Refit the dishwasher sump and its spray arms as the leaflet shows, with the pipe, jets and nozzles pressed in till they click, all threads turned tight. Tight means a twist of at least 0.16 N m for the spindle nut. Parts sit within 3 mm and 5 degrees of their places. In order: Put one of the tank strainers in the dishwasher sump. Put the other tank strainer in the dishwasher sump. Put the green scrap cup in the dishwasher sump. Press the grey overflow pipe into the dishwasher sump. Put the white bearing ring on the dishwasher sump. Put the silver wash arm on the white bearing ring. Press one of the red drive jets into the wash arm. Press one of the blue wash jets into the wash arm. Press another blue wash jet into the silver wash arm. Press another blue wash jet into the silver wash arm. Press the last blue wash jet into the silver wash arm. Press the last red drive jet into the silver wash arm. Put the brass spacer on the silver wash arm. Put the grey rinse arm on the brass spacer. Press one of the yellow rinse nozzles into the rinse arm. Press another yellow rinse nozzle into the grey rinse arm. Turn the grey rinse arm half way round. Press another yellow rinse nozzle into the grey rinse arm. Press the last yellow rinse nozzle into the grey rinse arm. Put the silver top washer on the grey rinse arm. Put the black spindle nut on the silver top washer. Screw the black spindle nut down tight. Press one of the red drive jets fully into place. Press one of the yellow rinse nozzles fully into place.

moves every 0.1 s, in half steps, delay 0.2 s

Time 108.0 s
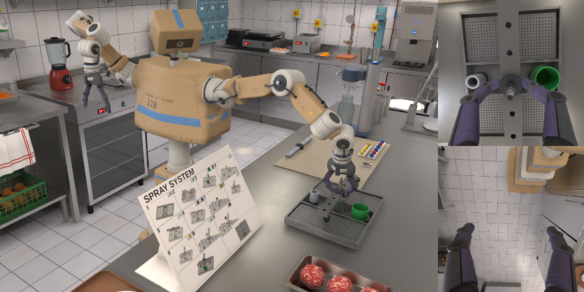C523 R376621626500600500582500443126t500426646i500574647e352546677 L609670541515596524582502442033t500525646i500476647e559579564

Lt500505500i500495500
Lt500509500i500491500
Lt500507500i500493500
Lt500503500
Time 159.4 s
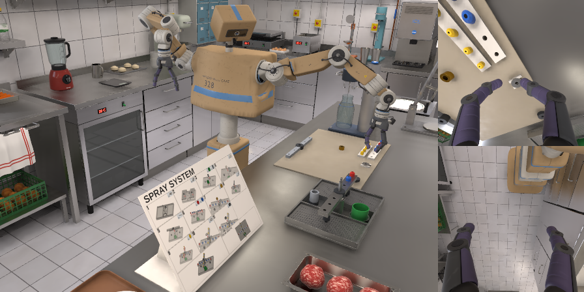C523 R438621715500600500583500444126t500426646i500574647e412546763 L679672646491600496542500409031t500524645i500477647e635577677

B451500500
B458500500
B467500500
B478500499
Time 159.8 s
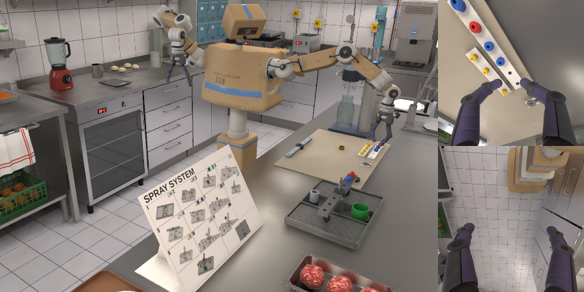C523 R451621734500600500583500444126t500426646i500574647e426546783 L693672665491600496543500409031t500524645i500477647e649577696

B488500500
hold
hold
hold
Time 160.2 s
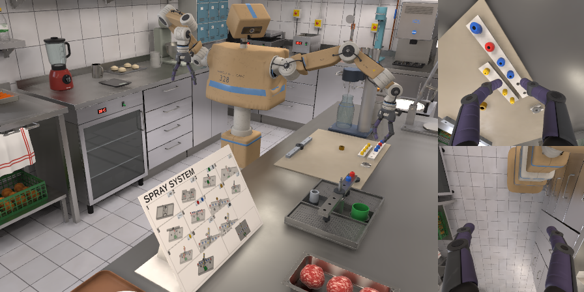C523 R456621741500600500583500444126t500426646i500574647e432546792 L697673672491600496543500409031t500524645i500477647e655577705

hold
hold
L493508501
L486522498
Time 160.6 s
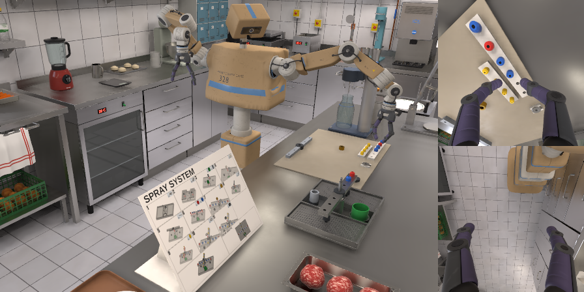C523 R456622740500600500583500444126t500426646i500574647e432546792 L697672672491600496542500409031t500524645i500477647e655577705

L483532499
L487534501
L493530501
L497524501
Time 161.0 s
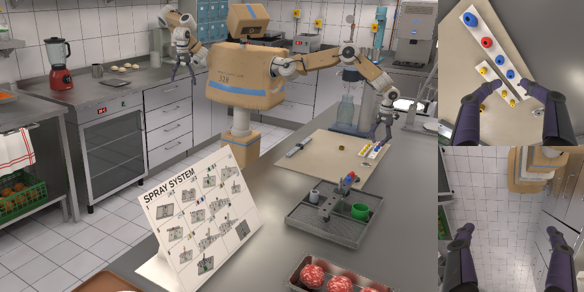C523 R456622740500600500583500444126t500426646i500574647e432546792 L694678671491600496543500409031t500524645i500477647e656579705

L498518504
L499514502
L499508502
hold
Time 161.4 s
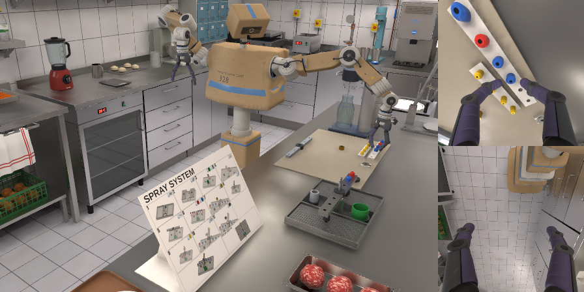C523 R456621740500600500583500444126t500426646i500574647e432546792 L694683671491600496542500409031t500524645i500477647e657582704

hold
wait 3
L500496504
hold
L500496504
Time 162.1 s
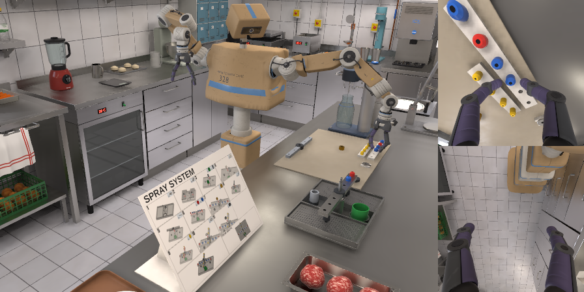C523 R456622740500600500583500444126t500426646i500574647e432546792 L694684671491600496542500409031t500524645i500477647e657583704

hold
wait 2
L500498504t500496501i500506500
L499500506
L500500504t500496501i500506500
